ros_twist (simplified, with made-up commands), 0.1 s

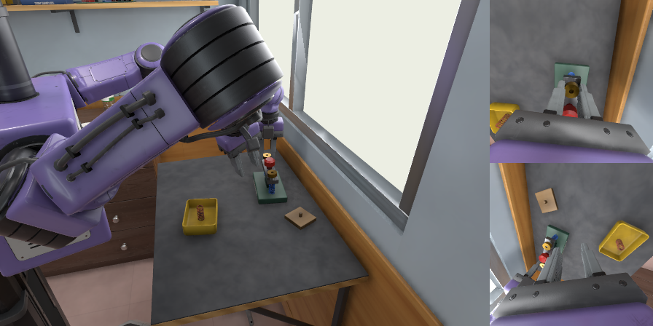R 469 -78 180, 29 12 -95, -95 -7 -30, 38. L 628 64 102, 0 0 -100, 86 -51 0, 26. Base. Camera 143 -639 558, 43 75 -50, 86 -50 -2

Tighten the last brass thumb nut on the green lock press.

right_twist: {linear: {x: 0.000, y: 0.000, z: 0.000}, angular: {x: 0.00, y: 0.00, z: 0.00}}
right_gripper: {position: 0.038}
left_twist: {linear: {x: 0.000, y: 0.000, z: 0.000}, angular: {x: 0.00, y: 0.00, z: -2.05}}
left_gripper: {position: 0.015}
cmd_vel: {linear: {x: 0.000, y: 0.000}, angular: {z: 0.00}}
